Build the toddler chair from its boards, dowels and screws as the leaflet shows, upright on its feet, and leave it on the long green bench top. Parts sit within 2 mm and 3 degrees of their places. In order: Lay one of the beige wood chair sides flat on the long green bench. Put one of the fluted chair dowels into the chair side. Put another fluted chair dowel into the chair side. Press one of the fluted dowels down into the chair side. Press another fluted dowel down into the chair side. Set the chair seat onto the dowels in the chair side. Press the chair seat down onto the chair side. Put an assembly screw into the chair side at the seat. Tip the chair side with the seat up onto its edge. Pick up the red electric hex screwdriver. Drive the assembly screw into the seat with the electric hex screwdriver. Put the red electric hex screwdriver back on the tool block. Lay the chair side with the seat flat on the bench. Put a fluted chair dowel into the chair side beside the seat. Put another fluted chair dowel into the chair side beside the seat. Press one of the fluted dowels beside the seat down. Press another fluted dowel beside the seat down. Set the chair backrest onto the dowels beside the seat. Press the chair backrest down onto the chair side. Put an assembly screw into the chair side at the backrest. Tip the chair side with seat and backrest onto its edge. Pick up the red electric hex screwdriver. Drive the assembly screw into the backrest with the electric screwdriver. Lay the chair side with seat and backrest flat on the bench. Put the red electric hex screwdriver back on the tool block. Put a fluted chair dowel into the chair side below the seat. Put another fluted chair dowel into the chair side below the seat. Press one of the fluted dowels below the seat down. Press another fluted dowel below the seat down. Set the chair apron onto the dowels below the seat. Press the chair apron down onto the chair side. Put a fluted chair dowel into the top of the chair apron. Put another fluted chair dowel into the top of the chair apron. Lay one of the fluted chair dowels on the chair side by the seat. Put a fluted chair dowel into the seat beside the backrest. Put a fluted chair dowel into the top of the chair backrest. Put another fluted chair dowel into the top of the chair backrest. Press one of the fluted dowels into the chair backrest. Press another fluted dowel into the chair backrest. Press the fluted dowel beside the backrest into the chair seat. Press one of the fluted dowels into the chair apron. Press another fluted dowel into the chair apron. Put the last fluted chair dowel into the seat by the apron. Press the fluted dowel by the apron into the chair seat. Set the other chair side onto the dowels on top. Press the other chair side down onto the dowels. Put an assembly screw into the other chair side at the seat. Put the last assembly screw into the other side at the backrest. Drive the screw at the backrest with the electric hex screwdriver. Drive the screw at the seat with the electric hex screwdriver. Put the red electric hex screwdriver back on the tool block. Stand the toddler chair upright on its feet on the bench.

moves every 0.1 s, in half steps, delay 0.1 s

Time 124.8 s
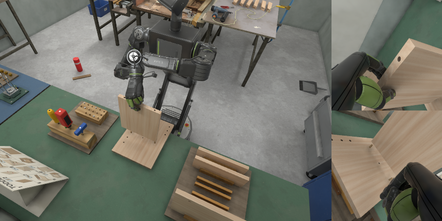C551 R471721437490598484511485402000t521544580i518547624m506543575r490540566l478539560e433722514 L477672392535592481537505593012t515467624i523440625m507439625r490457556l478458551e547631415

R492474499511518520500 Lt500473488
R501478498509514516500e484458433 Lt501473489i499513495
R501480498509512514500e425402423 Lm499513494e499494502
R498482499509510514500e400354417 Lt500473489
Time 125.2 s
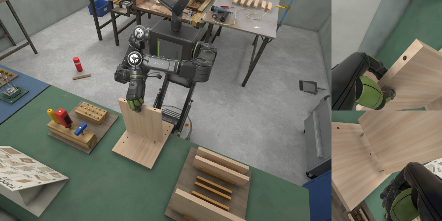C551 R469716437474596494499493400000t521544580i518547624m506543575r490540566l478539560e434717499 L478674392535592481537505593012t515467624i522440625m506440625r490457556l478458551e547631415

R491486501510512513500e414336424 L501494503
R488486502510514513500e449358439
R490486503507512509500e481404460
R499492504505506504500e494454483 L503492503
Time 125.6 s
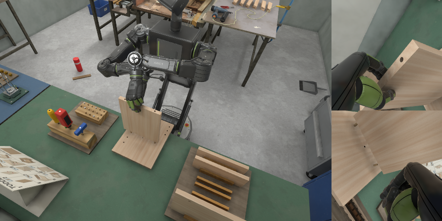C551 R466712437463593503489499401000t521544580i518547624m506543575r490540566l478539560e418686483 L478674392535592481537505593012t514467624i523440625m506440625r490457556l478458551e547631415

R501496503502502501500
hold
hold
hold
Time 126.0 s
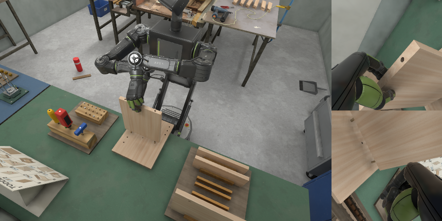C551 R466711437461592506486500401000t521544580i518547624m506543575r490540566l478539560e417680481 L478674392535592481537505593012t514467624i523441625m506440625r490457556l478458551e547631415

L501496503
L503496503497500501500
L503496503
L501496503497502501500
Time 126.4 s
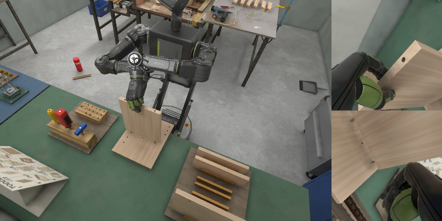C551 R466711437461592506486500401000t521544580i518547624m506543575r490540566l478539560e417680481 L478674392534592481537505593012t514467624i523441625m506440625r490457556l478458551e547631415

hold
L501496503
hold
hold
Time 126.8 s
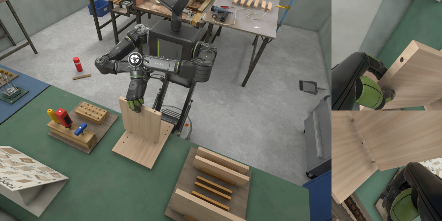C551 R466711437461592506486500401000t521544580i518547624m506543575r490540566l478539560e417680481 L478674392534592479538507592012t514467624i523441625m506439625r490457556l478458551e548631415

hold
hold
hold
L501492503
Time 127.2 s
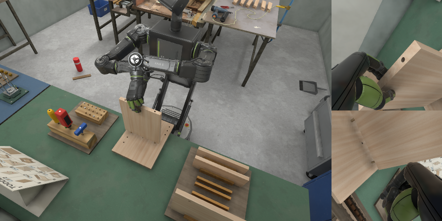C551 R466711437461592506486500401000t521544580i518547624m506543575r490540566l478539560e417680481 L478675392534592479538507592012t514467624i523441625m506439625r490457556l478458551e548631414

hold
hold
hold
L504494501
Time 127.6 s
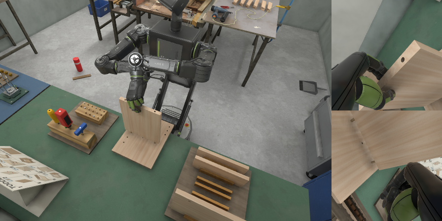C551 R466711437461592506486500401000t521544580i518547624m506543575r490540566l478539560e417680481 L478675392534592479538507592012t514467624i523441625m506439625r490457556l478458551e548631414

L506494502497500501500
L506494502
L506494502
L506494502
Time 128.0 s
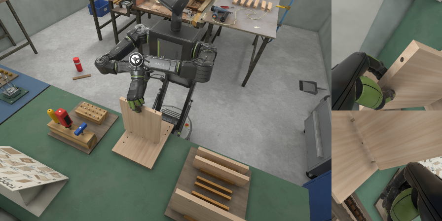C551 R466711437461592506486500401000t521544580i518547624m506543575r490540566l478539560e417680481 L479675392533592479538508592012t514467624i523441625m506439625r490457556l478458551e549631414

L506494502
hold
hold
hold
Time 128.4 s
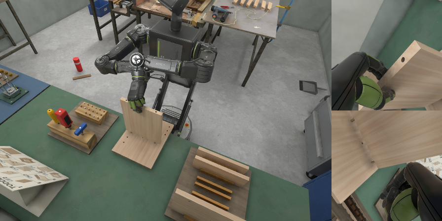C551 R466711437461592506486500401000t521544580i518547624m506543575r490540566l478539560e417680481 L479675392533592479538508592012t514467624i523441625m506439625r490457556l478458551e549631414

hold
L500494504
L499494504
L499494504497500501500
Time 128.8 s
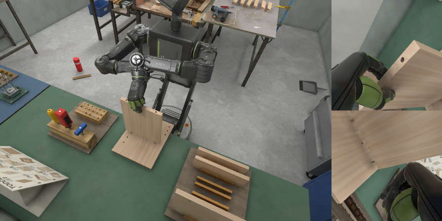C551 R466711437461592506486500401000t521544580i518547624m506543575r490540566l478539560e417680481 L479675392533592479538508592012t514467624i523441625m506439625r490457556l478458551e549631414

L499494504t502473489i498511496m500513493
hold
L500494504
hold
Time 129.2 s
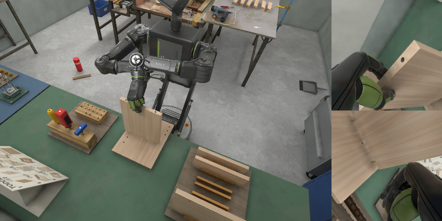C551 R466711437461592506486500401000t521544580i518547624m506543575r490540566l478539560e417680481 L479675392533592478538509592012t514467624i522440625m507440625r490457556l478458551e549632414

hold
hold
hold
hold
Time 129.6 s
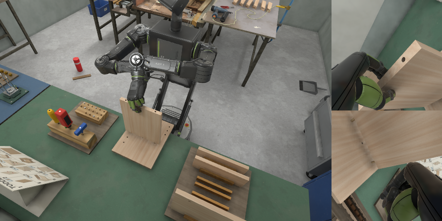C551 R466711437461592506486500401000t521544580i518547624m506543575r490540566l478539560e417680481 L479675392533592478538509592012t514467624i522440625m508440625r490457556l478458551e549632414

L503494503
hold
L503494503
hold
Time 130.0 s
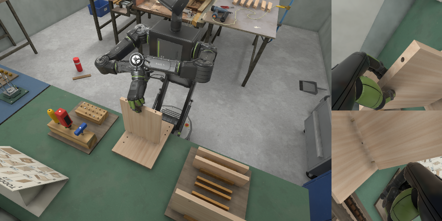C551 R466711437461592506486500401000t521544580i518547624m506543575r490540566l478539560e417680481 L479675392533592478538509592012t514467624i522440625m508440625r490457556l478458551e549632414

L503494503
hold
L503500503
L503504503
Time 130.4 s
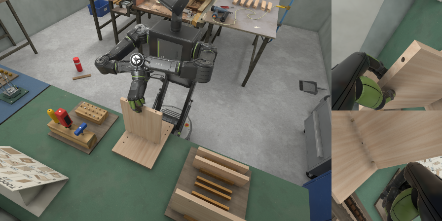C551 R466711437461592506486500401000t521544580i518547624m506543575r490540566l478539560e417680481 L479675393533592478538509592012t514467624i522440625m508440625r490457556l478458551e549632414

L501508503
L501506503
L501504503
hold
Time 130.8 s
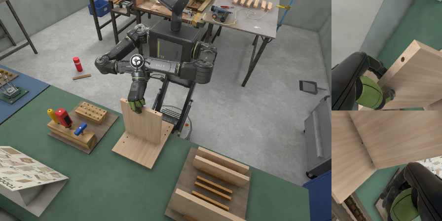C551 R466711437461592505486500401000t521544580i518547624m506543575r490540566l478539560e417680481 L479677393533592477538509592012t514467624i522440625m508439625r490457556l478458551e549633414

hold
L501508503
L503516503
L503520503
L504522501
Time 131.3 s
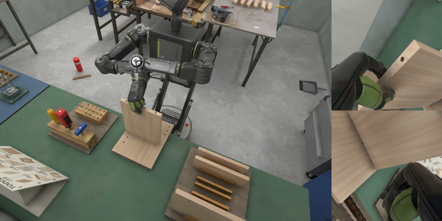C551 R466711437461592505486500401000t521544580i518547624m506543575r490540566l478539560e417680481 L479678393533592477538510592012t513467624i522440625m508439624r490457556l478458551e549633414

L504520501t504474489
L504518501
hold
Lt506475490
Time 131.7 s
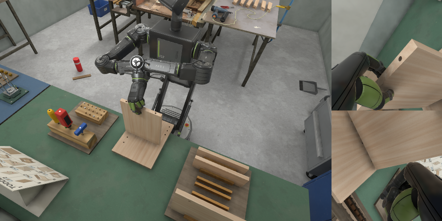C551 R466711437461592505486500401000t521544580i518547624m506543575r490540566l478539560e417680481 L479679393532592477538510592012t512466623i522439625m508438624r490457556l478458551e549634413

L506520500t505481494i499509497m498511496
L506516500t502493498i500503499m499504499e503502499
L504512500t500501500i500499500m500499500e502498501
L504502501t500503500i500497500m501497500
L506496502t500504500i500495500m501495500
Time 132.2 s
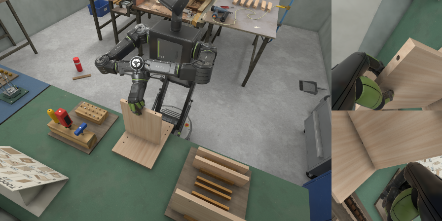C551 R466711437461592506486500401000t521544580i518547624m506543575r490540566l478539560e417680481 L479680393533592477538509592014t512467623i522438625m507437625r490457556l478458551e549634414

L505488504t502514500i500486500m500486500r500502504l500501501
L503486503i501489500m499490500r500501503l501502505
L501488503t502509501m499494500r500502507l500501504
L499486502r500500504
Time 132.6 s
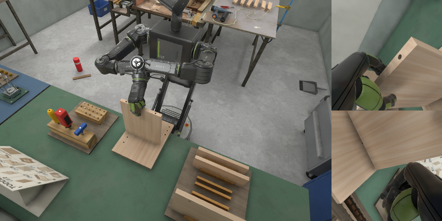C551 R466711437461592505486500401000t521544580i518547624m506543575r490540566l478539560e417680481 L479679393533592478538509592038t513479624i523426625m507426625r490458559l478460553e549633414

L493470506t501500500r500500504l500500502
L487454512r500500502
L483446517t501500500r500500502
L483448515l500500502
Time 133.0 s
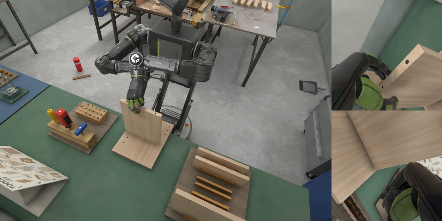C551 R466711437461592506486500401000t521544580i518547624m506543575r490540566l478539560e417680481 L478673394533592478538509592041t514481624i523425625m507425625r490459564l478460557e547630415

L489466511r500501501
Lr500501501
Ll501500501
L504498500
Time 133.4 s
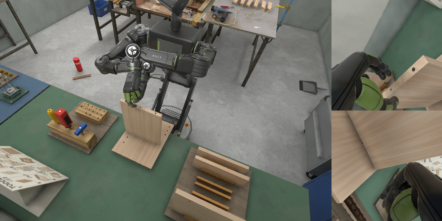C551 R466711437461592505486500401000t521544580i518547624m506543575r490540566l478539560e417680481 L475666396533592478538509592042t515482624i523425625m507425625r490460565l478460559e545627417

Li501499500
Lt515495501i501489500m499495502r500500502
Lt541473493i502468496m499476503r500500517l500501506
Lt551452477i502447483m499451497r496473548l497494529
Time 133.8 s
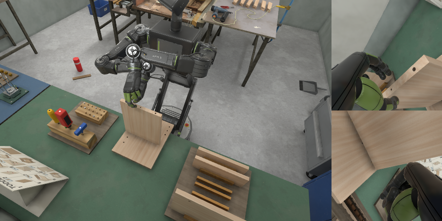C551 R466711437461592506486500401000t521544580i518547624m506543575r490540566l478539560e417680481 L475666396533592478538509592043t519481625i524422625m507424625r490460566l479460559e545627417

Lt535437461i502451477m498438482r493422545l487460544
Lt500438455i501467478r493403513l477426523
Lt487461471i500486488m499474481r497427483l484430498
Lt491486490m500494495r500475487l496458482
